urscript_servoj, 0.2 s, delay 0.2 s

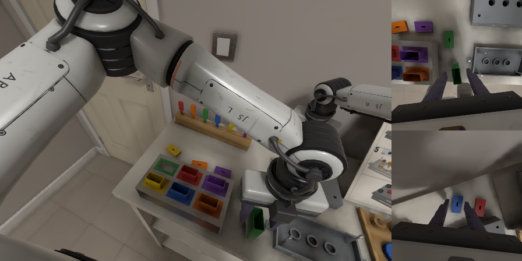R joints 97 20 -121 54 -77 67 -115, 646 -238 35, 15 -10 -98, -55 -83 0, 46. L joints 111 -5 -109 100 -72 67 -77, 319 -83 82, 0 0 -100, 8 -100 0, 59. Torso joints 388. Base. Camera 149 24 502, 70 21 -69, 28 -96 0
servoj([1.6889, 0.3505, -2.1072, 0.9358, -1.3393, 1.1706, -2.0094]) # right
rq_move(163) # right
servoj([1.9313, -0.0904, -1.9079, 1.7503, -1.2533, 1.1638, -1.3495]) # left
rq_move(137) # left
set_torso([0.388])
set_base([0.000, 0.000, 0.0000])

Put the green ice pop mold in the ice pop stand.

rq_move(223) # left
set_base([0.000, 0.000, -0.0005])
